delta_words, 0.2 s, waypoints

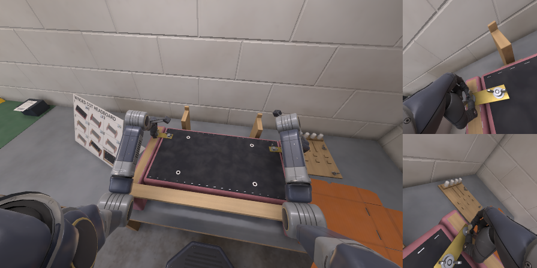R 413 582 415, -1 100 1, 99 1 16, 4, tips 18 33 106, 18 59 107, 6 45 63, -10 42 56, -22 42 51. L -236 584 522, 0 100 0, 13 0 -99, 4, tips 19 -33 106, 18 -59 107, 7 -45 63, -10 -43 56, -22 -42 50. Base. Camera 739, 0 75 67, 100 0 0

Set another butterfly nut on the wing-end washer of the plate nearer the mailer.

R up 1 near 1 tipnear 1 cw 14 tipright 1 close 3t500503498i500496498m500500500r500499501l500500500 L up 2 away 2 cw 13 close 4t499497498i501506497m500500500r500500500l500500500 B500500500
